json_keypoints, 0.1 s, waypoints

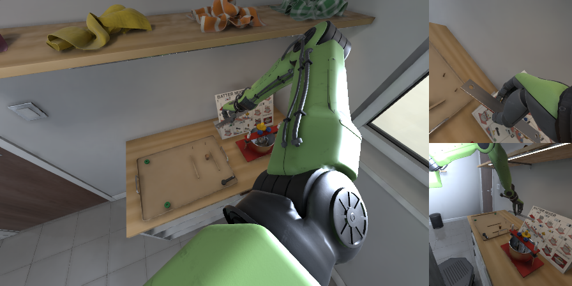R 502 -500 227, 1 -12 -99, 100 -6 2, 24, tips 16 27 124, 24 66 125, 6 66 125, -11 43 56. Base. Head -41 53. Camera 107 -49 785, 46 -40 -80, -65 -76 0
{"arm": {"points": [500.2, -485.7, 346.0, 480.0, -498.6, 226.4, 524.0, -501.3, 227.4], "thumb": [15.8, 26.7, 124.2], "index": [23.8, 65.7, 125.1], "middle": [6.4, 66.0, 125.1], "ring": [-10.7, 43.2, 55.6]}, "base": [0.0, 0.0, 0.000], "head": [-0.713, 0.919]}

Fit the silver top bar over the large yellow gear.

{"arm": {"points": [501.7, -490.8, 342.0, 487.8, -504.3, 222.6, 517.1, -506.9, 223.1], "thumb": [19.0, 54.7, 114.2], "index": [21.8, 51.1, 120.3], "middle": [5.3, 52.3, 119.1], "ring": [-10.7, 42.3, 56.4]}, "base": [0.1, 0.0, 0.001], "head": [-0.697, 0.920]}
